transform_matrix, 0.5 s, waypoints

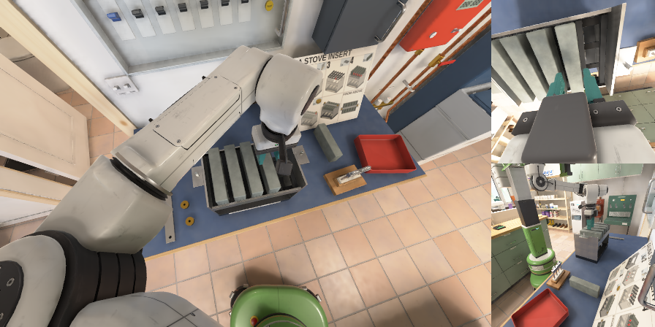R 704 138 246, 0 1 -100, 26 -97 -1, 39. Camera 502 197 649, 41 1 -91, 3 -100 0
matrix: 0.967 0.255 0.000 0.704 0.255 -0.967 0.007 0.138 0.001 -0.007 -1.000 0.246; gripper: 0.039

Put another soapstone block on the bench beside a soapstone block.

matrix: 0.967 0.255 0.000 0.705 0.255 -0.967 0.007 0.138 0.001 -0.007 -1.000 0.200
